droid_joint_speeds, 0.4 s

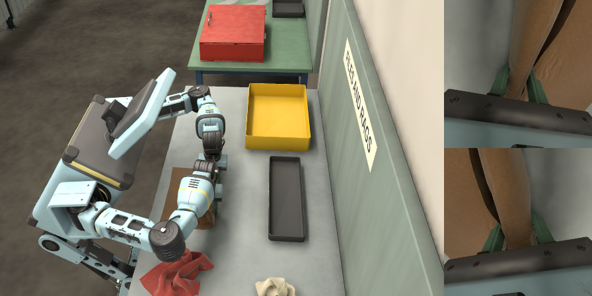R joints 131 28 -89 108 97 -92 -10, 469 -84 16, 1 -1 -100, 100 0 1, 45. L joints 130 27 -88 107 97 -93 -10, 471 81 16, -1 0 -100, -100 0 1, 32. Torso joints 296. Base. Camera 650 -1172 1276, -8 75 -65, 100 9 -3

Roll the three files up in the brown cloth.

[0.00, 0.00, 0.00, 0.00, 0.00, 0.00, 0.00, 0.65, 0.00, 0.00, 0.00, -0.01, 0.00, 0.00, 0.00, 0.77, 0.000, 0.000, 0.000, 0.000]
